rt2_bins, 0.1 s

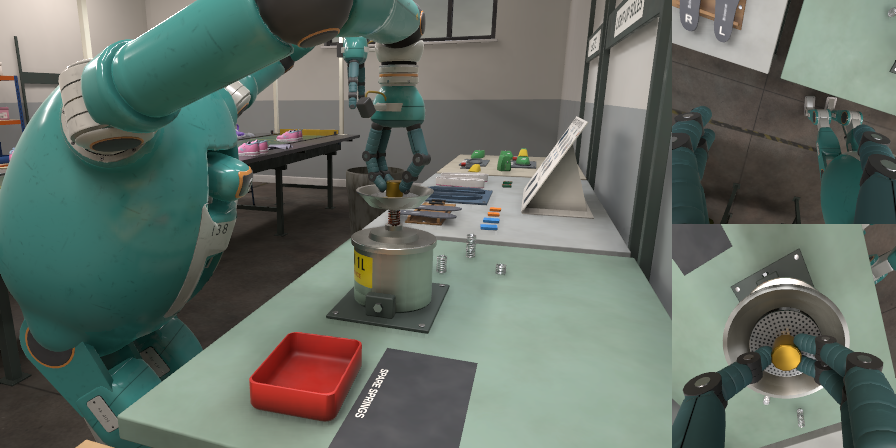R 449 -76 202, 0 0 -100, -79 61 0, 17, tips 0 -17 145, 12 17 146, -12 17 146. L 353 361 322, 0 0 -100, 0 -100 0, 126, tips 0 75 145, 12 -74 147, -12 -74 147. Base. Camera 441 -880 333, -10 97 -24, 99 11 -1

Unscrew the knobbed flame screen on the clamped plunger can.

0 128 128 128 128 128 170 251 128 128 128 128 128 128 128 128 128 128 128 128 128 128 128 0 128 128 128 128 128 128 128 128 128 128 128 128
